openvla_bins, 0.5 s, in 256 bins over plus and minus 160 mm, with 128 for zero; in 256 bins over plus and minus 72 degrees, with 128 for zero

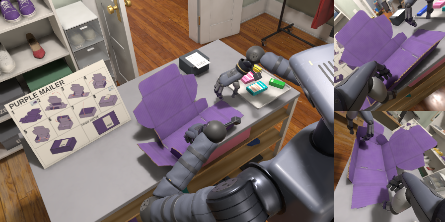R 270 -67 1288, 9 69 72, -99 13 0, 37, tips 15 21 124, 21 72 125, 4 72 125, -12 73 121, -28 75 109. L 134 128 1134, 9 68 73, 47 62 -63, 39, tips 15 -20 124, 21 -73 126, 4 -74 126, -13 -74 122, -27 -76 110. Base. Camera 988, -8 -68 -73

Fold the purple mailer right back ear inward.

137 106 167 125 107 107 98 128 128 128 128 128 128 128 128 128 128 128 128 128 128 128 129 134 134 128 127 127 103 128 128 128 128 128 128 128 128 128 128 128 128 128 128 128 128 128 128
